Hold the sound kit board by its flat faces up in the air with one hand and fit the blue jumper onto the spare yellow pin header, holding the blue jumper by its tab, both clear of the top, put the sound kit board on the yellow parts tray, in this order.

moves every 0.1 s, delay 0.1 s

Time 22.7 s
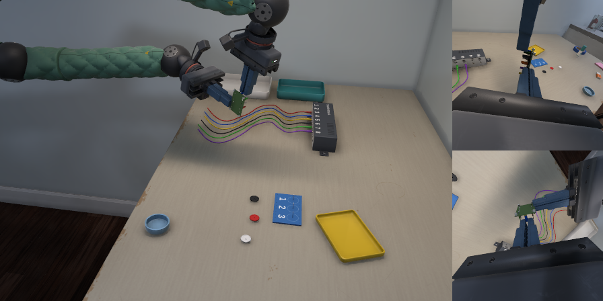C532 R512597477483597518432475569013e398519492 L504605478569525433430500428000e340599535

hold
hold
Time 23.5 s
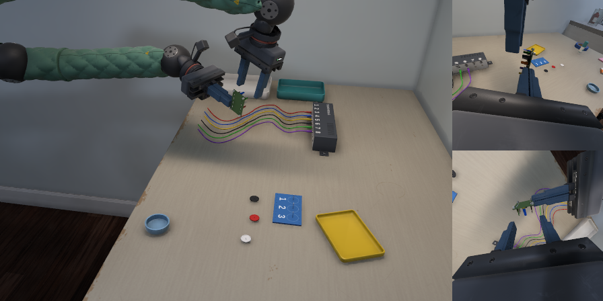C532 R514596479480597516431475568052e400521490 L504605478569525433429514431000e340599535

R495496496496498504500 L498498500516506485500
R493497495496498505500 L498498500516506484500
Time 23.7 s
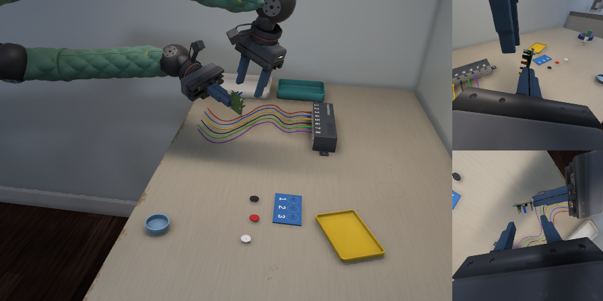C532 R513595478477597513431475568052e401522490 L504605478569526433428530437000e340600534

R492499494496498505500 L498498500516506483500
R491499493495498504500 L498497501517506483500
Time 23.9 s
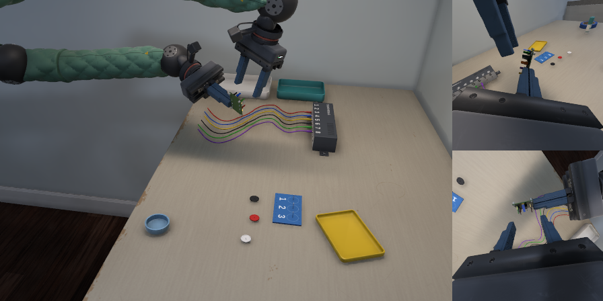C532 R512596477473596509431474568052e401523490 L504605478569525433430546445000e340601534

R491500493495498504500 L498496500517505484500
R490500493495498505500e511514494 L498496500517506483500
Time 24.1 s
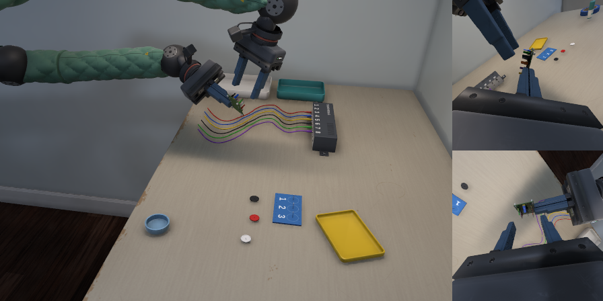C532 R511596475470595505431475568052e401524491 L504605478570526433434560455000e340601534

R490502493496497505500 L498498501517506483500
R491502494496497504500 L498498500517506484500
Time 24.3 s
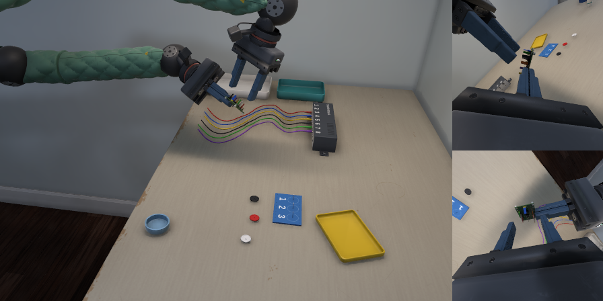C532 R509597474467594502431474567052e401525490 L504605478570526433441574467000e340602533

R492503495496498504500 L498497500515505486500
R492503496497499503500 L498497500513504487500
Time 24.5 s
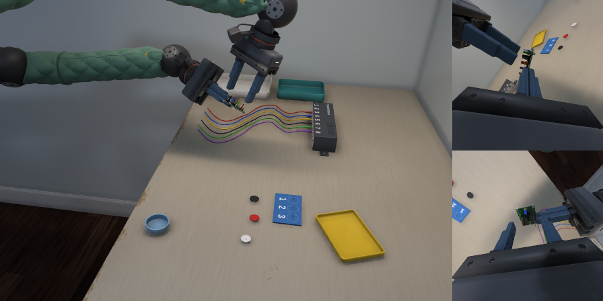C532 R507598473464593498430474567052e401526491 L504605478570526433448583478000e340602533

R493504496497499502500 L498497500509503490500
R494504498498499502500 L498497500506502494500
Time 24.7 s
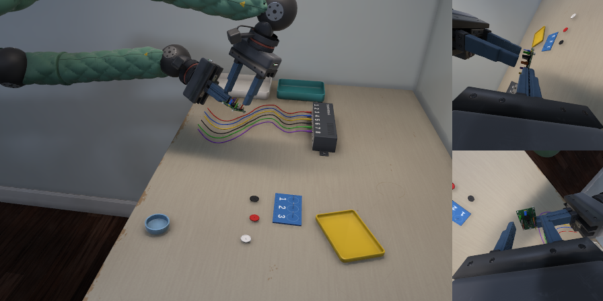C532 R506599472462593496430475567052e401528492 L504605478570526433455588486000e340602533

R493508498 L498497500503501497500
R492512498
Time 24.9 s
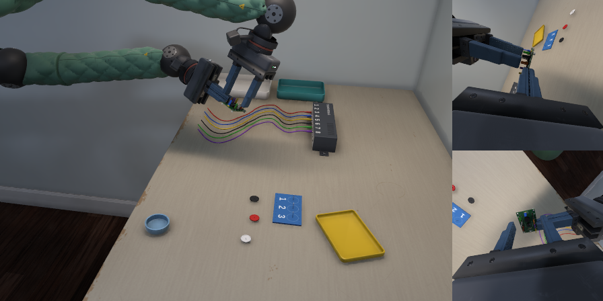C532 R505601471461592495430474567052e401529492 L504605478570526433457589489000e340602533

R493510499
R495505499500500500460 L497498501500500500500
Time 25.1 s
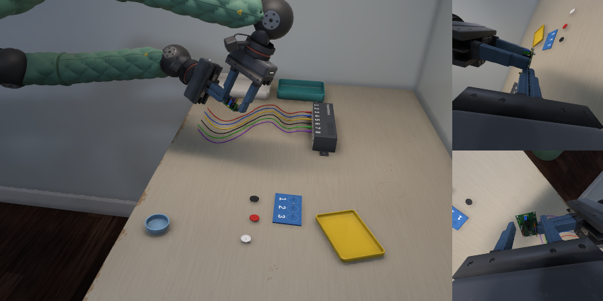C532 R504604471461592495430474567052e400530494 L504605478570526433457590489000e340603533

R497501499500500500460
R498499500500500500460 L498497500
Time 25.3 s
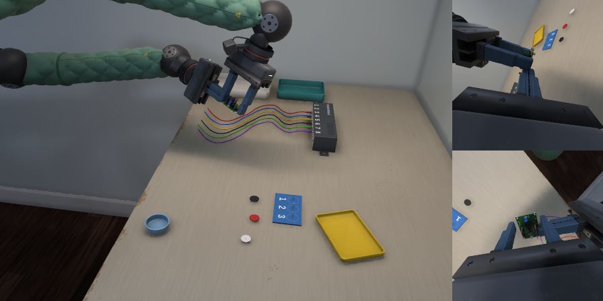C532 R503604471461592495430474567039e400530494 L504605478570526433457590489000e340603533

R498498500500500500490
R498498500500500500490
R498498500500500500490
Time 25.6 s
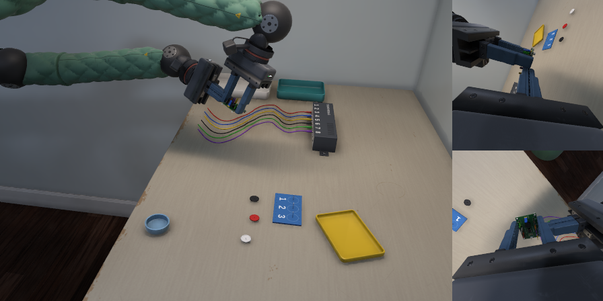C532 R503604471461592496430474567039e400530494 L504605478570526433457589489000e340602533

L498497500
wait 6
R498499500 L497496500
L496495500
R498499501
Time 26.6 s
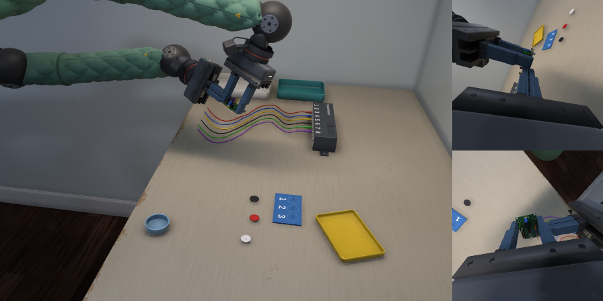C532 R503604471461592496430474567039e400530494 L504605478570526433457589489000e340603533

hold
R499500500499500499500
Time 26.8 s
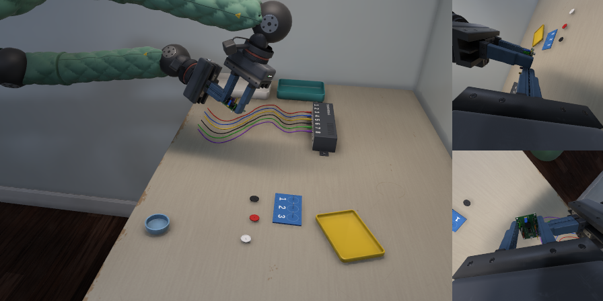C532 R503604471461592496430473567039e400530494 L504605478570526434456589489000e340602533

Re508508494 L497495499
hold
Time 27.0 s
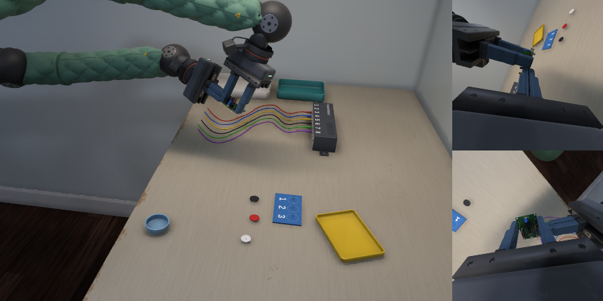C532 R503604471461592495430474567039e400530494 L504605478570526434456589489000e340602533

hold
L497498499500500500500
